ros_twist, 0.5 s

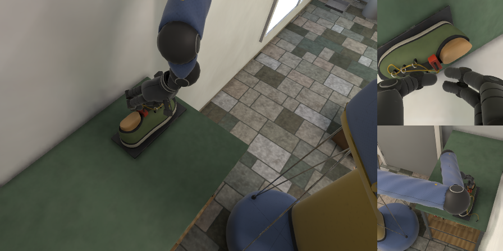R 726 -266 160, 53 -21 -82, 81 42 41, 11, tips 0 -17 159, 15 17 160, -15 16 160. Base. Camera 585 218 792, -2 -54 -84, -100 -4 5

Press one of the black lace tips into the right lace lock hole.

twist: {linear: {x: 0.011, y: 0.013, z: 0.008}, angular: {x: 0.26, y: 0.54, z: -0.14}}
gripper: {position: 0.011}
thumb: {thumb_x: 0.000, thumb_y: 0.000, thumb_z: 0.000}
index: {index_x: 0.000, index_y: 0.000, index_z: 0.000}
middle: {middle_x: 0.000, middle_y: 0.000, middle_z: 0.000}
cmd_vel: {linear: {x: 0.000, y: 0.000}, angular: {z: 0.000}}
